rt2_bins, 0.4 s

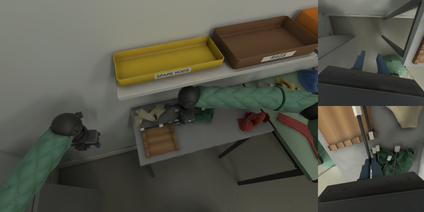R 725 37 59, 0 0 -100, 100 -1 0, 7. L 676 470 102, 0 0 -100, -17 -99 0, 34. Base. Camera 417 211 748, 52 -9 -85, -21 -98 -3

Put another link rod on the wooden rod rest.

0 124 163 127 127 128 134 254 128 128 128 128 128 128 177 128 128 128
